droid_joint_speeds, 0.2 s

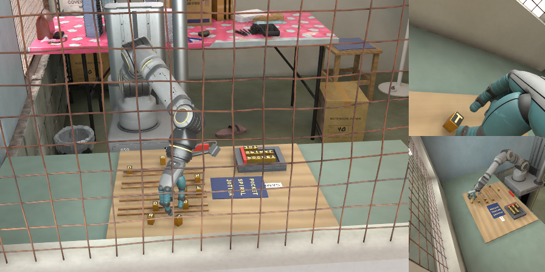R joints -5 47 22 67 122 -54 -89, 650 114 57, 10 9 -99, 74 -67 1, 13, tips 13 21 104, 13 57 105, 6 36 62. Torso joints 485. Base. Camera 1624 114 743, -89 7 -45, 8 100 -1

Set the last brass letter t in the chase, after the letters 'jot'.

[0.01, 0.04, 0.01, -0.04, 0.02, -0.02, -0.02, 0.83, 0.000, 0.000, 0.000, 0.000, 0.000, 0.000, 0.000, 0.000, 0.000, 0.000, 0.000, 0.000, 0.00]
